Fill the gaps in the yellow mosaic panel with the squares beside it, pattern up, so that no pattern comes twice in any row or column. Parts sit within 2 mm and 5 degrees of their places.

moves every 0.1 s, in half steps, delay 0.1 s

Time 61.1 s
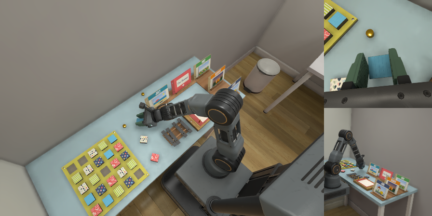C560 R477724353419559503503500600038e558626321

R458476424500476500500
R449488409500470500500
R443496400500466500500
R444500398500466500500
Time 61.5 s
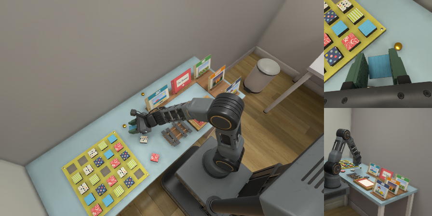C560 R469718338420559490488500599038e558624316

R446500399500466500500
R446500399499466502500
R446500399499466502500
R446500399500468500500
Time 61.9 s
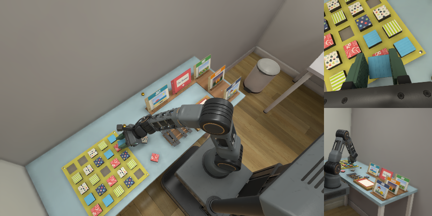C560 R456718315425559469461500592038e550627312

R446500399500468500500
R446502402500466500500
R451508410497470501500
R459516425497476501500
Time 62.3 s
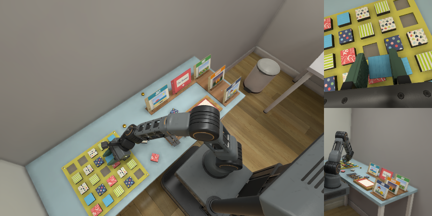C560 R445718294435559453441499581038e541632308

R472522449500482500500
R483526471500490500500
R494526488500496500500
R498522496
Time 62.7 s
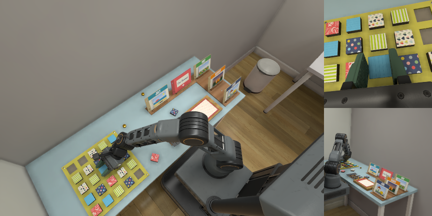C560 R440722285440559446433500574038e534637305

R500514500
R502508501
hold
hold
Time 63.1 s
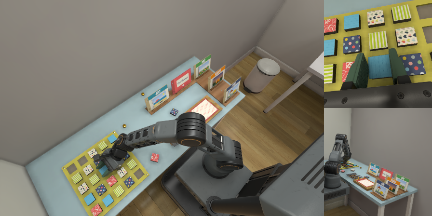C560 R440726284440559446432500574038e532639305

hold
R499508502
R499514502500502500500
R499516502
R502512501
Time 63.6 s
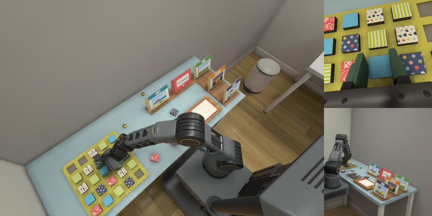C560 R439727285440559446433500574038e531640305

R502508501
R500508500
hold
hold
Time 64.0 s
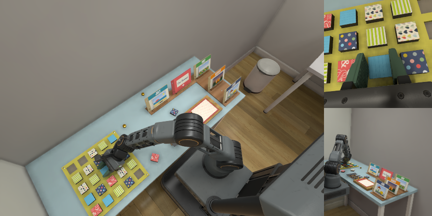C560 R440729285440559446433500574038e530641306

hold
R500500500500500500510
hold
hold
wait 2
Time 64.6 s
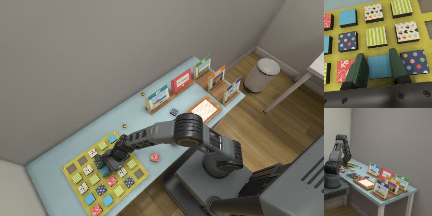C560 R439730285440559446433500574043e530641306

hold
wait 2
R500490500
R503478502500500500508
R514464505500498500500
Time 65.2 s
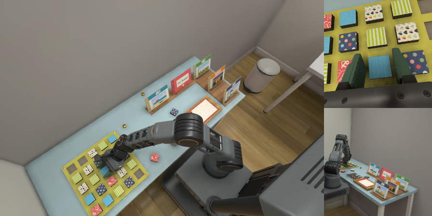C560 R439729285440559446433500574048e530641306

R529456508500492500500
R556462517500484500500
R582474525500476500500
R602488529500470500500
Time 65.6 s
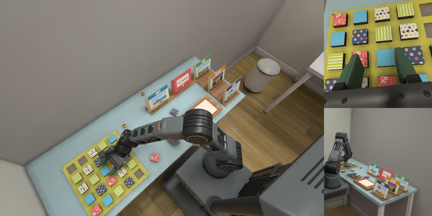C560 R448721287444559442428500569056e537635307

R612496531500466500500
R615500534500464500500
R617502535500464500500
R617506535501464498500
